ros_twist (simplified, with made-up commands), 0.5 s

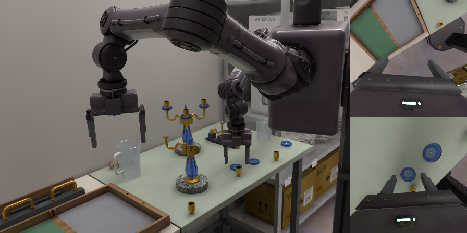R 309 -193 39, 0 0 -100, -96 -28 0, 68. L 440 359 318, 0 0 -100, -84 -55 0, 110. Base. Camera -75 1038 638, 44 -85 -30, -89 -44 -6

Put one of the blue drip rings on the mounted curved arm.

right_twist: {linear: {x: 0.001, y: 0.000, z: -0.046}, angular: {x: 0.01, y: 0.00, z: -0.01}}
right_gripper: {position: 0.068}
left_twist: {linear: {x: 0.000, y: 0.000, z: 0.000}, angular: {x: 0.00, y: 0.00, z: 0.00}}
left_gripper: {position: 0.110}
cmd_vel: {linear: {x: 0.000, y: 0.000}, angular: {z: 0.000}}
